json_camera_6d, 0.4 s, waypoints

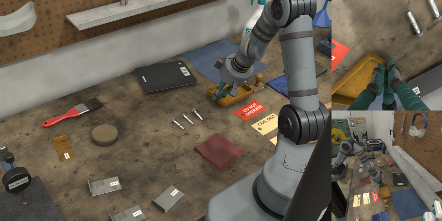R 190 -52 1410, -27 49 83, -81 35 -47, 8. Base. Camera 917, 5 -75 -66
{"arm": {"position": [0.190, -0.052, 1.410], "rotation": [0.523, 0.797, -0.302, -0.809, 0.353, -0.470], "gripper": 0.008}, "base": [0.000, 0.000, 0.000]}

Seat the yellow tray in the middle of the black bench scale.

{"arm": {"position": [0.173, -0.088, 1.385], "rotation": [0.523, 0.796, -0.304, -0.810, 0.353, -0.468], "gripper": 0.006}, "base": [0.000, 0.000, 0.000]}
